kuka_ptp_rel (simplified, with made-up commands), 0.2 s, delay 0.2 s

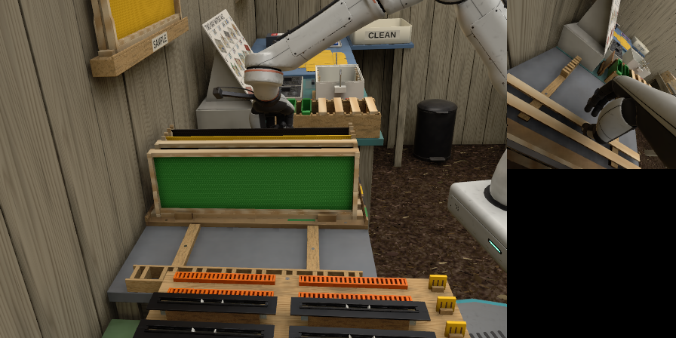R joints 18 30 92 -63 72 86, 606 -317 43, 0 0 -100, -20 -98 0, 26, tips 21 42 177, 34 90 178, 9 90 178, -14 57 94, -31 56 85. Torso joints 402. Base. Camera 703 847 537, -5 -91 -42, -100 8 -5

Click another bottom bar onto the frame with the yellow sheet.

PTP_REL {A1 0.42, A2 0.71, A3 0.14, A4 -0.09, A5 -1.05, A6 0.74}
GRIP(20.4)
SET_thumb({thumb_x 0.1, thumb_y 1.8, thumb_z 0.0})
SET_index({index_x -0.5, index_y -4.1, index_z 0.0})
SET_middle({middle_x -0.9, middle_y -4.3, middle_z -0.1})
